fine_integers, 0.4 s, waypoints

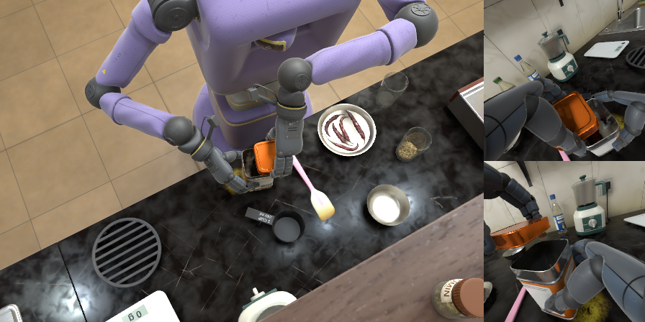R 497 -208 74, 16 80 -57, 98 -19 1, 67, tips 17 0 106, 26 82 107, 7 82 107. L 514 -154 169, -4 -22 -97, -98 18 0, 76, tips 17 5 106, 26 -86 106, 7 -86 106. Camera 817 -328 1054, -33 11 -94, 36 93 -2
49688,-20788,7450,-18206,-15096,-9515,6690,1678,-46,10596,2632,8205,10664,718,8201,10664,51445,-15383,16949,19001,-22711,2167,7585,1657,549,10566,2632,-8594,10627,718,-8598,10627

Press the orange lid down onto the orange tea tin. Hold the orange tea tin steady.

50225,-17764,6222,-18122,-15150,-9467,5212,2158,3169,10390,2632,5820,10453,718,6832,10628,51299,-15535,14882,18975,-22726,2161,6071,1868,-3889,10392,2632,-5093,10139,718,-6597,10538
